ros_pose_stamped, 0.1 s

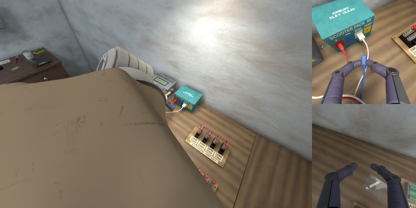R 425 -377 1018, 52 -37 -77, -58 -82 0, 31, tips 0 -24 146, 0 24 146. L 265 525 904, 60 -3 -80, 5 -100 8, 6, tips 0 11 143, 0 -11 143. Base. Head 75 50. Camera 33 76 1524, 17 62 -77, 97 -26 0
right_pose: {position: {x: 0.4246, y: -0.3769, z: 1.0183}, orientation: {x: 0.896, y: -0.284, z: 0.325, w: 0.104}}
right_gripper: {position: 0.0312}
right_thumb: {thumb_x: 0.0000, thumb_y: -0.0240, thumb_z: 0.1461}
right_index: {index_x: 0.0000, index_y: 0.0238, index_z: 0.1464}
left_pose: {position: {x: 0.2651, y: 0.5250, z: 0.9041}, orientation: {x: 0.947, y: 0.035, z: 0.317, w: 0.028}}
left_gripper: {position: 0.0055}
left_thumb: {thumb_x: 0.0000, thumb_y: 0.0111, thumb_z: 0.1427}
left_index: {index_x: 0.0000, index_y: -0.0110, index_z: 0.1432}
base: {forward: 0.0000, left: 0.0000, turn_left: 0.000}
head: {pan: 1.309, tilt: 0.873}

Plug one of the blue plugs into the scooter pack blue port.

right_pose: {position: {x: 0.4242, y: -0.3773, z: 1.0183}, orientation: {x: 0.896, y: -0.284, z: 0.325, w: 0.104}}
right_gripper: {position: 0.0314}
right_thumb: {thumb_x: 0.0000, thumb_y: -0.0234, thumb_z: 0.1456}
right_index: {index_x: 0.0000, index_y: 0.0241, index_z: 0.1465}
left_pose: {position: {x: 0.2831, y: 0.5311, z: 0.8997}, orientation: {x: 0.929, y: 0.184, z: 0.320, w: -0.017}}
left_gripper: {position: 0.0000}
left_thumb: {thumb_x: 0.0000, thumb_y: -0.0214, thumb_z: 0.1195}
left_index: {index_x: 0.0000, index_y: 0.0345, index_z: 0.1046}
